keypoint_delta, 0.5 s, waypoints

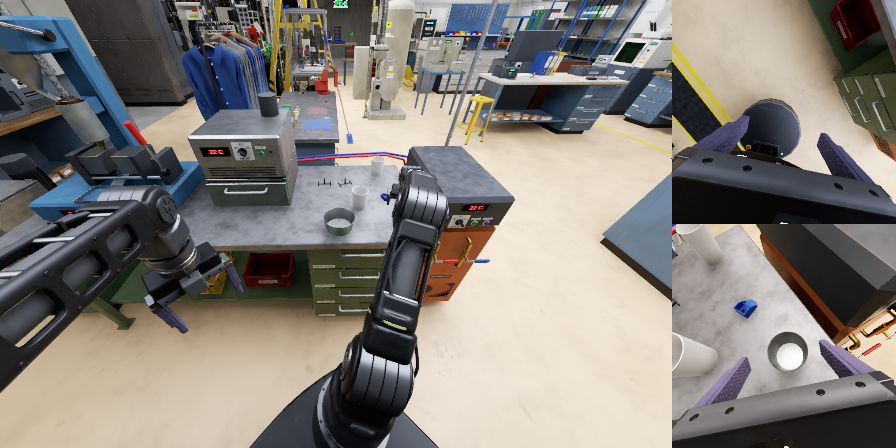R 295 606 797, 17 84 51, 95 0 -32, 110. L -268 454 239, 0 100 0, 69 0 72, 110. Camera 709, 0 67 74, 100 0 0

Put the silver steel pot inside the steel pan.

R502501502501500501501499501 L500500499
